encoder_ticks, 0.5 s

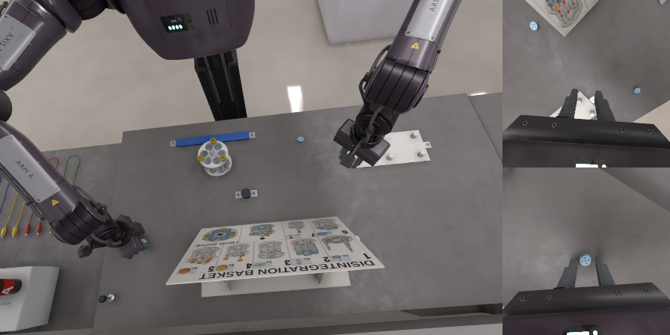R joints 85 41 -122 75 -54 5 10, 520 -300 16, 0 0 -100, -89 -45 0, 32. L joints 113 67 -128 111 -71 2 -99, 421 337 156, 0 0 -100, -77 -64 0, 30. Torso joints 816. Base. Camera 674 87 790, -40 -2 -92, 14 99 -9
3014,2513,657,2904,1430,2101,2162,32,3328,2811,588,3311,1246,2067,919,30,816,0,0,2048

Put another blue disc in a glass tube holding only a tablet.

3014,2512,657,2901,1429,2102,2162,18,3328,2811,588,3310,1246,2067,919,30,816,0,0,2048
